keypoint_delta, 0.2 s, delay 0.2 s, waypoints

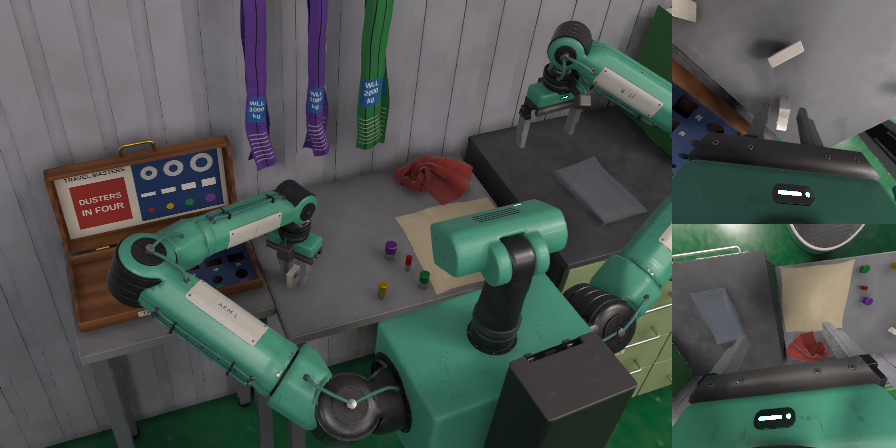R 459 963 1254, 0 100 0, -91 0 -40, 110. L -54 1250 1116, 0 100 -1, 87 0 -48, 40. Base. Camera 1282, 2 70 71, 100 -3 0

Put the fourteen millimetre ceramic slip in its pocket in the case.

R501499500499501498498500501 L499505500466500519536500480 B500500500
